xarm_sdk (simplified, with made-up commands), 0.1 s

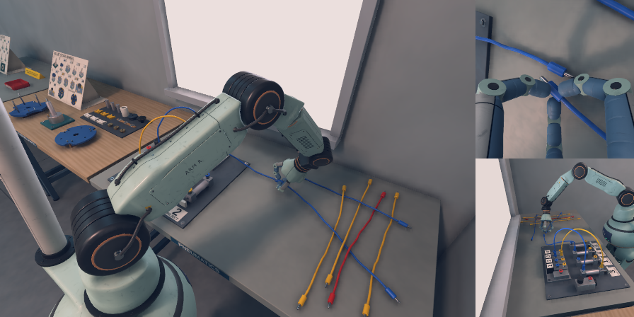R 571 -83 27, 13 51 -85, -20 -83 -53, 13, tips 0 -14 131, 13 6 131, -13 7 132. Base. Camera -120 -369 693, 65 46 -60, 57 -82 -1
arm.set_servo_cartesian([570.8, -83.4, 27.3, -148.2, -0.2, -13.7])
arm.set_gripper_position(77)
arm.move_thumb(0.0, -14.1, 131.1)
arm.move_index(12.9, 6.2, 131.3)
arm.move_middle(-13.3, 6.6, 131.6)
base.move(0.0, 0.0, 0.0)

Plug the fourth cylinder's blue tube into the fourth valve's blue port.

arm.set_servo_cartesian([570.6, -84.2, 40.5, -148.2, -0.1, -13.6])
arm.set_gripper_position(0)
arm.move_thumb(0.0, -12.6, 130.0)
arm.move_index(7.4, 4.2, 127.8)
arm.move_middle(-8.3, 4.9, 128.8)
base.move(0.0, -0.2, 0.0)
